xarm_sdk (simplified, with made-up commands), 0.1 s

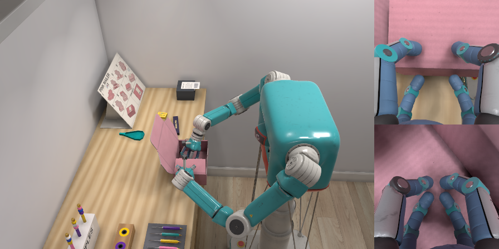R 467 -133 869, 37 39 -84, 12 -92 -37, 16, tips 0 -15 123, 15 0 123, 0 14 123, -14 0 123. L 465 6 927, -1 -76 -65, -72 -44 53, 51, tips 0 32 123, 32 0 123, 0 -33 123, -33 0 123. Base. Camera 366 1164 2196, 5 -77 -64, -100 -3 -5
right.set_servo_cartesian([467.2, -132.8, 869.2, -156.2, -22.9, -2.6])
right.set_gripper_position(105)
right.move_thumb(0.0, -14.8, 123.4)
right.move_index(14.6, 0.0, 123.2)
right.move_middle(0.0, 14.3, 122.7)
right.move_ring(-14.2, 0.0, 122.6)
left.set_servo_cartesian([465.5, 6.0, 926.9, 140.8, -32.9, -34.7])
left.set_gripper_position(346)
left.move_thumb(0.0, 32.2, 123.3)
left.move_index(32.1, 0.0, 123.0)
left.move_middle(0.0, -32.6, 122.8)
left.move_ring(-32.7, 0.0, 123.4)
base.move(0.0, 0.0, 0.0)

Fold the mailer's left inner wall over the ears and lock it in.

right.set_servo_cartesian([466.0, -134.7, 855.2, -156.8, -21.9, -2.5])
right.set_gripper_position(284)
right.move_thumb(0.0, -14.9, 123.4)
right.move_index(14.9, 0.0, 123.3)
right.move_middle(0.0, 40.5, 129.3)
right.move_ring(-42.1, 0.0, 129.3)
left.set_servo_cartesian([465.2, 0.4, 916.1, 149.4, -27.7, -39.0])
left.set_gripper_position(358)
left.move_thumb(0.0, 33.5, 124.1)
left.move_index(33.4, 0.0, 123.5)
left.move_middle(0.0, -32.7, 122.8)
left.move_ring(-32.6, 0.0, 123.5)
